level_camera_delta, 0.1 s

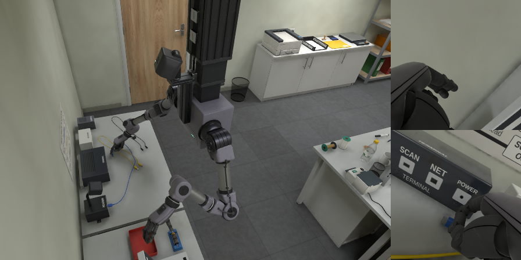R -493 1519 1487, -9 97 -23, -91 -18 -38, 0, tips 33 78 94, 26 109 122, 5 40 64, -11 38 59, -27 36 55. L -91 1108 607, 6 90 -42, 89 14 43, 96, tips 15 12 123, 26 -105 124, 5 -106 125, -16 -106 122, -40 -102 103. Base. Camera 1535, 4 65 76, 100 -6 0

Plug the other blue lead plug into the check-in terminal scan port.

R505497502t500500499i500501500m500500500r500500500l500500500 L500500500t500500500 B500500500
